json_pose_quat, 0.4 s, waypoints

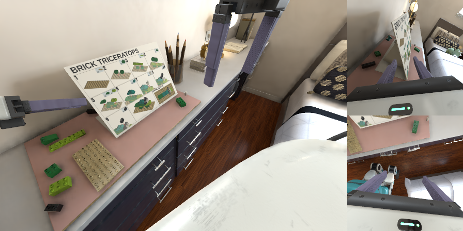R 314 -308 302, 0 0 -100, 0 -100 0, 128. L 567 79 187, 29 -86 -42, -74 -48 47, 60. Base. Camera 140 -41 439, 61 -36 -71, -50 -86 0
{"right": {"position": [0.314, -0.308, 0.302], "rotation": [0.001, -1.000, 0.000, -0.001], "gripper": 0.128}, "left": {"position": [0.567, 0.079, 0.187], "rotation": [0.423, 0.790, -0.289, 0.337], "gripper": 0.060}, "base": [0.000, 0.000, 0.000]}

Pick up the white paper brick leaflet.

{"right": {"position": [0.315, -0.309, 0.302], "rotation": [0.000, -1.000, 0.000, 0.000]}, "left": {"position": [0.586, 0.087, 0.165], "rotation": [0.505, 0.718, -0.313, 0.363]}}
